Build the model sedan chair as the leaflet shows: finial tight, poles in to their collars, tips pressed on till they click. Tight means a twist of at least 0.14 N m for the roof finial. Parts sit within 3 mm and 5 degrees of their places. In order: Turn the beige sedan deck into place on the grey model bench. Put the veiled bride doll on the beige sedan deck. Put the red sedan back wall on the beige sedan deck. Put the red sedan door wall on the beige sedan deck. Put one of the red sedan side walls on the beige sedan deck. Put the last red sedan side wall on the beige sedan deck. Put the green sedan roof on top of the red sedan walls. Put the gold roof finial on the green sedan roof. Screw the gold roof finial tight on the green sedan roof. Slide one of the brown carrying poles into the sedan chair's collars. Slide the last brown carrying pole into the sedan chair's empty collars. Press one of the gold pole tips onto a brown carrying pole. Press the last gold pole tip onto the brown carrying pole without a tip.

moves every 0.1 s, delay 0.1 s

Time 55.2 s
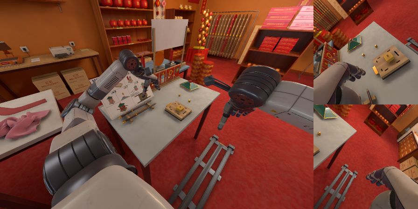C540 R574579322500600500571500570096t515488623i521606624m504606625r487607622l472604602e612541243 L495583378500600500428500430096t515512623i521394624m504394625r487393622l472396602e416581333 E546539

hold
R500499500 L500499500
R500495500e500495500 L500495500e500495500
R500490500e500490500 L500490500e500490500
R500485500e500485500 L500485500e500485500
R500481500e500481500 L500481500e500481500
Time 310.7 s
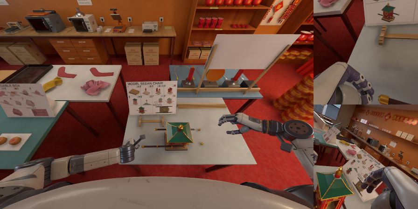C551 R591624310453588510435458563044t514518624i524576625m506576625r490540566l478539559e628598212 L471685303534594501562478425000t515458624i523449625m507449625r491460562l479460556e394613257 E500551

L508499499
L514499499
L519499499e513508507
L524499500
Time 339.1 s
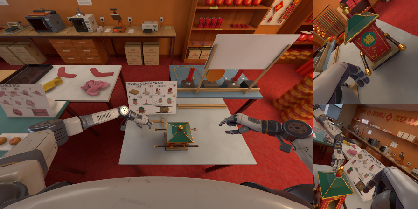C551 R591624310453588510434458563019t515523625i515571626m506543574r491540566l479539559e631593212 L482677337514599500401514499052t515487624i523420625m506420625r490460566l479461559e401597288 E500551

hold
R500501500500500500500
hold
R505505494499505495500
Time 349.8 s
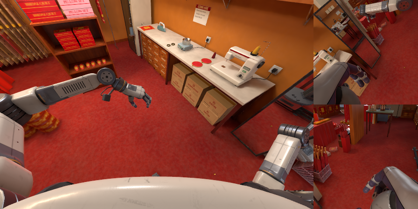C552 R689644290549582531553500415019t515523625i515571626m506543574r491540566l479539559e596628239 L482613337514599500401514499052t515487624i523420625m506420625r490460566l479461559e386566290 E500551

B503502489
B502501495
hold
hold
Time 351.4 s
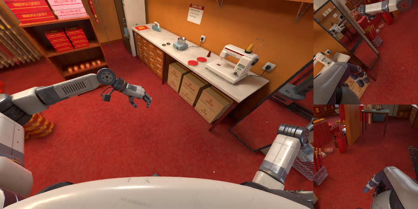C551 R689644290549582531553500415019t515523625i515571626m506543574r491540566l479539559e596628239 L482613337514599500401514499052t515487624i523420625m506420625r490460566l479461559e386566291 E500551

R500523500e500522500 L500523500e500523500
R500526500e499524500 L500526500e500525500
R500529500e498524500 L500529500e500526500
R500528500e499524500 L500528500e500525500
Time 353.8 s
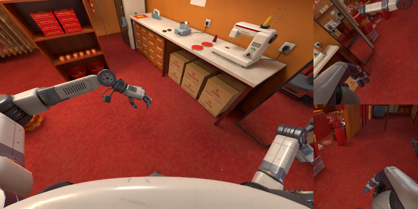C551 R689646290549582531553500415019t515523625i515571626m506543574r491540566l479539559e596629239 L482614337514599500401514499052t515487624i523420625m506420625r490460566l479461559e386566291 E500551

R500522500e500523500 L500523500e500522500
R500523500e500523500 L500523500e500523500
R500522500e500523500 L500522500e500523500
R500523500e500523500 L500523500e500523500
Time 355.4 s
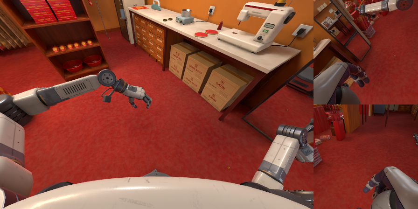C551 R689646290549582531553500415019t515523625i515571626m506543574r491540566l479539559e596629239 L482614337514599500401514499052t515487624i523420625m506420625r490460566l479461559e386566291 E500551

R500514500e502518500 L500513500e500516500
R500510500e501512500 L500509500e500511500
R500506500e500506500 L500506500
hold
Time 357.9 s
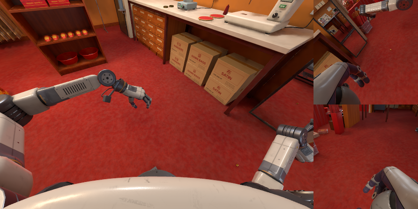C551 R689646290549582531553500415019t515523625i515571626m506543574r491540566l479539559e596630239 L482614337514599500401514499052t515487624i523420625m506420625r490460566l479461559e386568291 E500551

R500524500e500524500 L500525500e500524500
R500524500e500524500 L500525500e500524500
R500523500e500524500 L500523500e500523500
R500524500e500524500 L500523500e500524500
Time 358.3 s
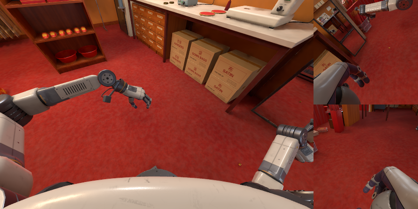C551 R689646290549582531553500415019t515523625i515571626m506543574r491540566l479539559e596629239 L482614337514599500401514499052t515487624i523420625m506420625r490460566l479461559e386566291 E500551

R500524500e500524500 L500524500e500524500
R500523500e500523500 L500523500e500524500
R500522500e500523500 L500522500e500523500
R500524500e500523500 L500524500e500523500
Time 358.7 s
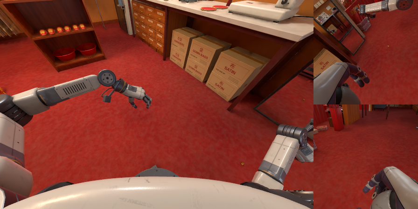C551 R689646290549582531553500415019t515523625i515571626m506543574r491540566l479539559e596629239 L482614337514599500401514499052t515487624i523420625m506420625r490460566l479461559e386566291 E500551

R500524500e500523500 L500524500e500523500
R500524500e500523500 L500524500e500523500
R500522500e500523500 L500522500e500523500
R500523500e500523500 L500523500e500523500
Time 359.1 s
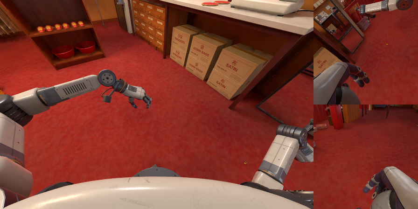C551 R689646290549582531553500415019t515523625i515571626m506543574r491540566l479539559e596630239 L482614337514599500401514499052t515487624i523420625m506420625r490460566l479461559e386568291 E500551

R500522500e500523500 L500523500e500523500
R500524500e500523500 L500524500e500524500
R500522500e500523500 L500523500e500523500
R500523500e500523500 L500522500e500523500
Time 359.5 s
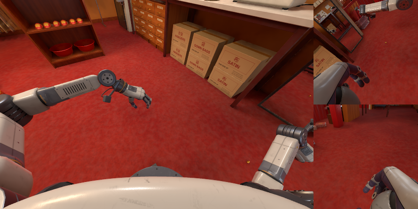C551 R689646290549582531553500415019t515523625i515571626m506543574r491540566l479539559e596629239 L482614337514599500401514499052t515487624i523420625m506420625r490460566l479461559e386567291 E500551

R500523500e500523500 L500522500e500523500
R500523500e500523500 L500523500e500523500
R500522500e500523500 L500523500e500522500
R500523500e500523500 L500523500e500523500
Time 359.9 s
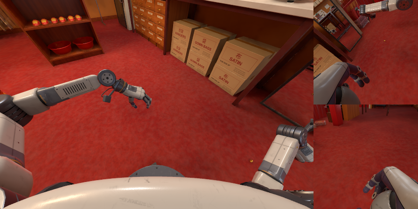C551 R689646290549582531553500415019t515523625i515571626m506543574r491540566l479539559e596629239 L482614337514599500401514499052t515487624i523420625m506420625r490460566l479461559e386567291 E500551

R500523500e500523500 L500523500e500523500
R500523500e500523500 L500523500e500523500
R500523500e500523500 L500523500e500523500
R500523500e500523500 L500523500e500523500
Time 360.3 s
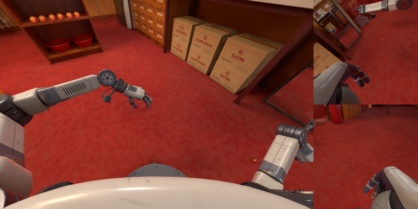C551 R689646290549582531553500415019t515523625i515571626m506543574r491540566l479539559e596629239 L482614337514599500401514499052t515487624i523420625m506420625r490460566l479461559e386566291 E500551

R500523500e500523500 L500523500e500523500
R500522500e500523500 L500522500e500523500
R500520500e501523500 L500520500e500521500
R500516500e502521500 L500516500e500519500
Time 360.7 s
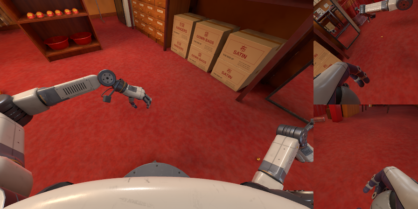C551 R689646290549582531553500415019t515523625i515571626m506543574r491540566l479539559e596630239 L482614337514599500401514499052t515487624i523420625m506420625r490460566l479461559e386567291 E500551

R500512500e502516500 L500512500e500514500
R500508500e501510500 L500508500e500509500
hold
R500502500
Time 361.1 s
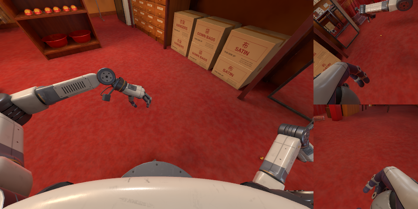C551 R689644290549582531553500415019t515523625i515571626m506543574r491540566l479539559e596628239 L482612337514599500401514499052t515487624i523420625m506420625r490460566l479461559e386565291 E500551

hold
hold
R498523500
R496544500
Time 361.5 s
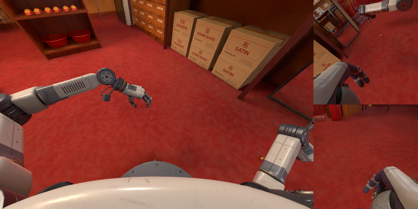C551 R689644290549582531553500415019t515523625i515571626m506543574r491540566l479539559e596628239 L482612337514599500401514499052t515487624i523420625m506420625r490460566l479461559e386565291 E500551

R495559500
R495558501e489505497
R495558501e493503499
R495556500
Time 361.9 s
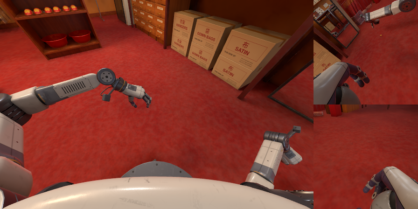C551 R687665291549582531553500415019t515523625i515571626m506543574r491540566l479539559e592630239 L482612337514599500401514499052t515487624i523420625m506420625r490460566l479461559e386565291 E500551

R496550500
R497543500
R498535500
R499527500
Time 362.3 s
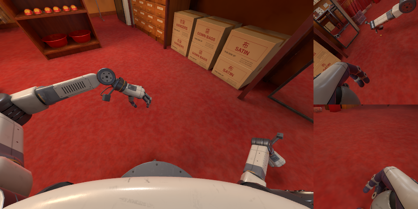C551 R686684290549582531553500415019t515523625i515571626m506543574r491540566l479539559e590631240 L482612337514599500401514499052t515487624i523420625m506420625r490460566l479461559e386565291 E500551

R500519500
R500512500499499500500
R500506500
hold
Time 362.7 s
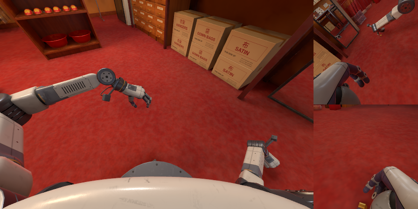C551 R686691291548582531554500416019t515523625i515571626m506543574r491540566l479539559e590631242 L482612337514599500401514499052t515487624i523420625m506420625r490460566l479461559e386565291 E500551

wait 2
R500501500
R500503500
R500506501
R500506501
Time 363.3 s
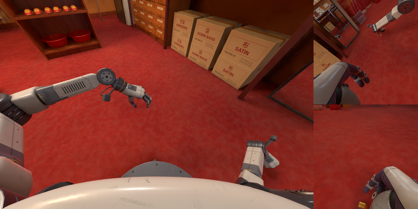C551 R686692290548582531554500416019t515523625i515571626m506543574r491540566l479539559e591631243 L482612337514599500401514499052t515487624i523420625m506420625r490460566l479461559e386566291 E500551

R500506500
R500506500
R500507500501501501500
R500507500
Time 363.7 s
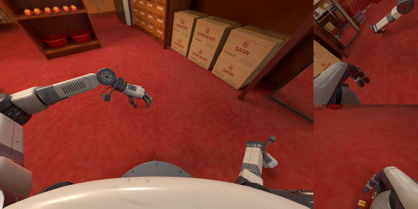C551 R686695291548582531554500416019t515523625i515571626m506543574r491540566l479539559e591630244 L482612337514599500401514499052t515487624i523420625m506420625r490460566l479461559e386566291 E500551

R500506500
R500506500
R500506500
R500507500
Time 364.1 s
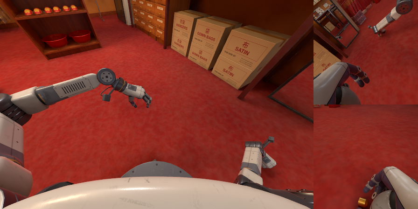C551 R686697291548582531553501415019t515523625i515571626m506543574r491540566l479539559e592630245 L482612337514599500401514499052t515487624i523420625m506420625r490460566l479461559e386566291 E500551

R500506500
R500505500
R500503500
hold
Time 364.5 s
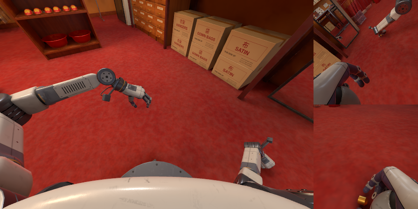C551 R686699291548582531553501415019t515523625i515571626m506543574r491540566l479539559e592630246 L482612337514599500401514499052t515487624i523420625m506420625r490460566l479461559e386566291 E500551

R500501500
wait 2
Rt500506500i500494500
hold
Ri500494500
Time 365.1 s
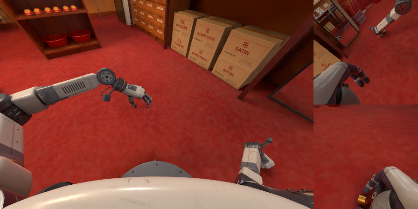C551 R686700291548582531553501415016t515526625i515569626m506543574r491540566l479539559e592630246 L482612337514599500401514499052t515487624i523420625m506420625r490460566l479461559e386566291 E500551

Rt500505500i500494500
Rt500504500i500493500
Rt499504500i500493500
Rt500505500i501493500
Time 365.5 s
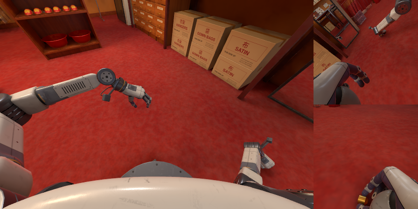C551 R686700291548582531553501415006t516532625i516562627m506543574r491540566l479539559e592630246 L482612337514599500401514499052t515487624i523420625m506420625r490460566l479461559e386566291 E500551

Rt500505499i501492499
Rt500503499i501494498
Rt500507497i501490496m500500498r499500498l500500499
Rt500508497i501490496m500500497r500500497l500500497
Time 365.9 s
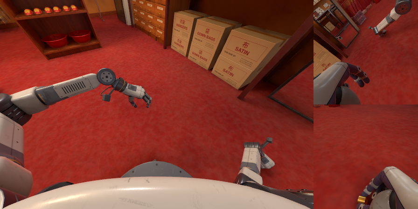C551 R686700291548582531553501415004t515532625i516559627m506543574r491540566l479539559e592630246 L482612337514599500401514499052t515487624i523420625m506420625r490460566l479461559e386566291 E500551

Rt500506498i500493498m500500497
Ri501494498m500500497r500500497
Rm500500497l500501498
Rm500500497r500501498
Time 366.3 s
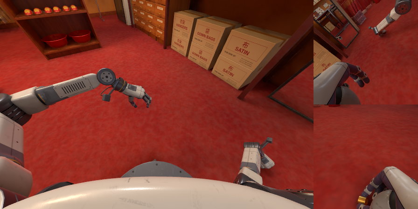C551 R686700291548582531553501415004t515532624i516559626m506543571r490540562l479539556e592630246 L482612337514599500401514499052t515487624i523420625m506420625r490460566l479461559e386566291 E500551

hold
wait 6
R500496500t501508498i501492498m500501498r499501499l500500499
R500491500r499501498
R500485500l500500498
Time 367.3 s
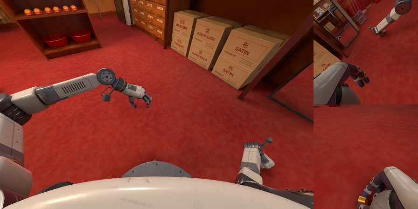C551 R686699291548582531553501415004t515532624i516559626m506544568r490541561l478540555e592630246 L482612337514599500401514499052t515487624i523420625m506420625r490460566l479461559e386566291 E500551

R500484500m500500499
R500486501m500500499r500500499l501501499
R500490500
R500494500
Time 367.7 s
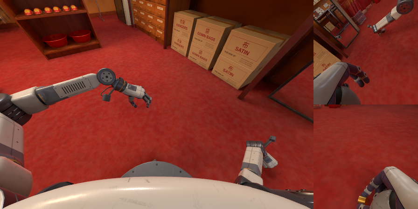C551 R686694291548582531553501415004t515532624i516559626m506545566r490542559l478540553e591630244 L482612337514599500401514499052t515487624i523420625m506420625r490460566l479461559e386566291 E500551

hold
hold
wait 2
R500497500e503496498 L500497500
R500494500e503493498 L500494500e500494500
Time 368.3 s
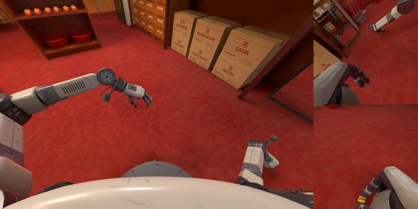C551 R686692291548582531553501415004t515532624i516559626m506545566r490542559l479541553e591630243 L482612337514599500401514499052t515487624i523420625m506420625r490460566l479461559e386565291 E500551

R500489500e502489499 L500489500e500490500
R500486500e500486500 L500486500e500487500
R500482500e500482500 L500483500e500483500
R500480500e500479500 L500480500e500479500
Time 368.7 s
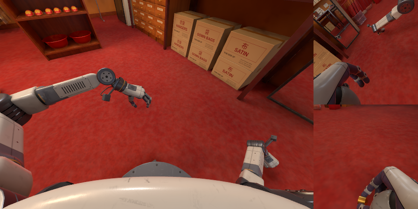C551 R686692291548582531553501415004t515532624i516559626m506545566r490542559l479541553e591630243 L482612337514599500401514499052t515487624i523420625m506420625r490460566l479461559e386566291 E500551

R500476500e500477500 L500476500e500477500
R500473500e500476499 L500472500e500475500
R500470500e499476498 L500470500e500473500
R500473500e500476499 L500473500e500474500
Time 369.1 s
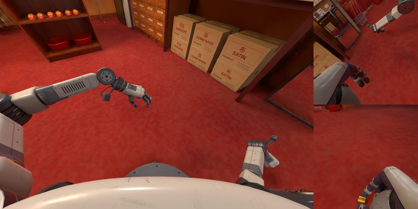C551 R686691291548582531553501415004t515532624i516559626m506545566r490542559l479541553e591630243 L482612337514599500401514499052t515487624i523420625m506420625r490460566l479461559e386566291 E500551

R500475500e500476500 L500475500e500475500
R500476500e500476500 L500476500e500476500
R500476500e500476500 L500476500e500476500
R500476500e500476500 L500476500e500476500
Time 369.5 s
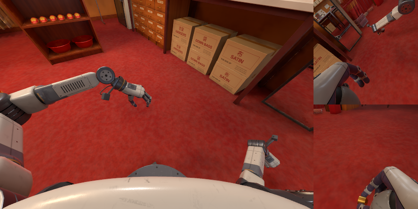C551 R686691291548582531553501415004t515532624i516559626m506545566r490542558l479541553e591631242 L482611337514599500401514499052t515487624i523420625m506420625r490460566l479461559e386565291 E500551

R500476500e500476500 L500476500e500477500
R500477500e500476501 L500477500e500477500
R500476500e500476500 L500477500e500476500
R500476500e500476500 L500476500e500476500
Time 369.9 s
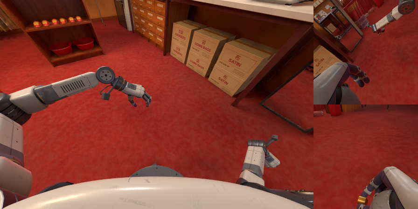C551 R686691291548582531553501415004t515532624i516559626m506545566r490542559l479541553e591629242 L482611337514599500401514499052t515487624i523420625m506420625r490460566l479461559e386564291 E500551

R500476500e500476500 L500476500e500476500
R501476500e500476500 L500476500e500476500
R500476500e500476500 L500477500e500476500
R500477500e500476500 L500477500e500476500
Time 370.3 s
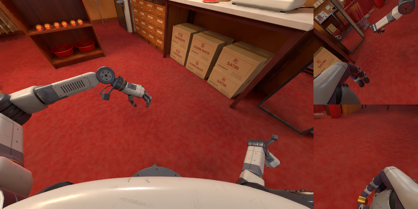C551 R686690291548582531553501415004t515532624i516559626m506545566r490542558l479541553e591631242 L482611337514599500401514499052t515487624i523420625m506420625r490460566l479461559e386565291 E500551

R500476500e500476500 L500476500e500476500
R500476500e500476500 L500476500e500476500
R500477500e500476500 L500476500e500477500
R500476500e500476500 L500476500e500476500
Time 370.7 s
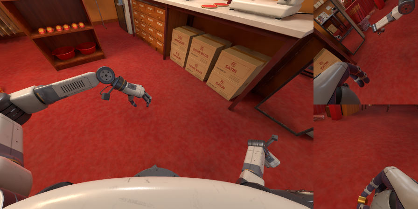C551 R686690291548582531553501415004t515532624i516559626m506545566r490542558l479541553e591631242 L482611337514599500401514499052t515487624i523420625m506420625r490460566l479461559e386565291 E500551

R500476500e500476500 L500476500e500476500
R500475500e500476500 L500475500e500476500
R500477500e500476500 L500477500e500476500
R500476500e500477500 L500476500e500476500
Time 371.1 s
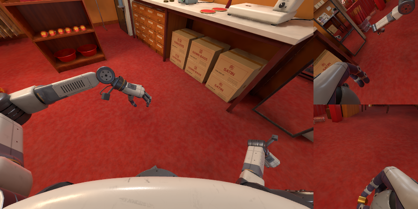C551 R686690291548582531553501415004t515532624i516559626m506545566r490542558l479541553e591631242 L482611337514599500401514499052t515487624i523420625m506420625r490460566l479461559e386565291 E500551

R500477500e500477500 L500478500e500477500
R500476500e500477500 L500476500e500477500
R500479500e500477500 L500478500e500477500
R500478500e500478500 L500478500e500478500
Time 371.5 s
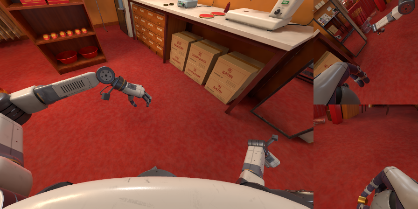C551 R686690291548582531553501415004t515532624i516559626m506545566r490542559l479541553e591629242 L482611337514599500401514499052t515487624i523420625m506420625r490460566l479461559e386564291 E500551

R500478500e500478500 L500478500e500478500
R500477500e500477500 L500477500e500478500
R500477500e500477500 L500476500e500477500
R500478500e500477500 L500478500e500477500
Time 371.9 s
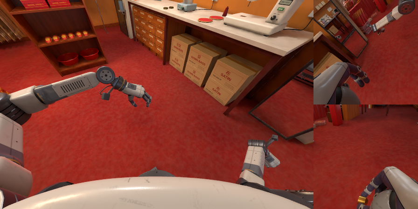C551 R686690291548582531553501415004t515532624i516559626m506545566r490542559l479541553e591631242 L482611337514599500401514499052t515487624i523420625m506420625r490460566l479461559e386565291 E500551

R500478500e500477500 L500478500e500477500
R500477500e500476500 L500478500e500477500
R500476500e500476500 L500476500e500477500
R500476500e500476500 L500477500e500477500
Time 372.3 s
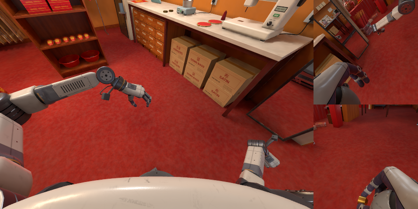C551 R686691291548582531553501415004t515532624i516559626m506545566r490542558l479541553e591629242 L482611337514599500401514499052t515487624i523420625m506420625r490460566l479461559e386564291 E500551

R500478500e500476501 L500478500e500477500
R500480500e501476501 L500480500e500477500
R500483500e501477502 L500483500e500479500
R500486500e501482501 L500486500e500483500
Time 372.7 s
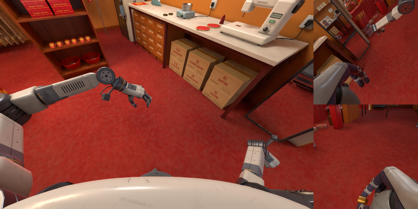C551 R686691291548582531553501415004t515532624i516559626m506545566r490542558l479541553e591630242 L482612337514599500401514499052t515487624i523420625m506420625r490460566l479461559e386565291 E500551

R500490500e500488501 L500490500e500489500
R500494500e500494500 L500494501e500494500
R500497500
L500499500
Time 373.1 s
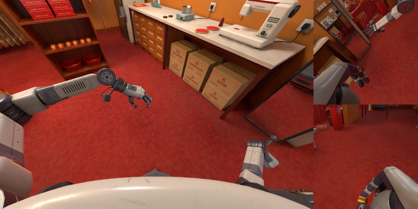C551 R686692291548582531553501415004t515532624i516559626m506545566r490542558l479541553e591630243 L482613337514599500401514499052t515487624i523420625m506420625r490460566l479461559e386566291 E500551

hold
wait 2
R500498500 L500498500
R500496500e500497500 L500496500e500496500
R500492500e500493500 L500492500e500492500
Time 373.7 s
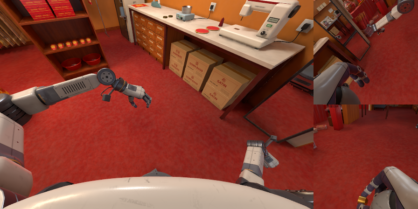C551 R685692291548582531553501415004t515532624i516559626m506545566r490542559l479541553e591630243 L482612337514599500401514499052t515487624i523420625m506420625r490460566l479461559e386566291 E500551

R500489500e500488501 L500489500e500488500
R500485500e500485501 L500485500e500485500
R500482500e500481501 L500482500e500482500
R500478500e501478500 L500478500e500479500
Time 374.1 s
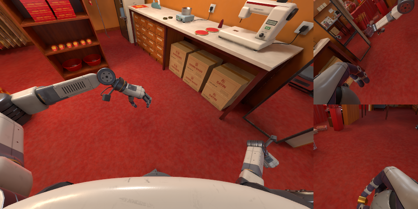C551 R686692291548582531553501415004t515532624i516559626m506545566r490542559l479541553e591631243 L482612337514599500401514499052t515487624i523420625m506420625r490460566l479461559e386566291 E500551

R500475500e501476500 L500475500e500476500
R501472500e500476499 L500472500e500474500
R500471500e499477499 L500471500e500474500
R500473500e499477499 L500473500e500475500
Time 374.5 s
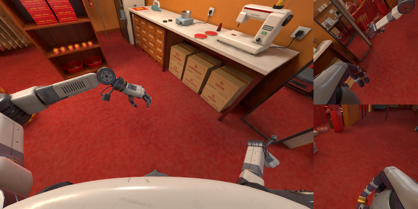C551 R686691291548582531553501415004t515532624i516559626m506545566r490542558l479541553e591632243 L482611337514599500401514499052t515487624i523420625m506420625r490460566l479461559e386567291 E500551

R500474500e500477499 L500474500e500476500
R500477500e501477500 L500478500e500477500
R500478500e500477500 L500478500e500478500
R500478500e500477500 L500478500e500477500
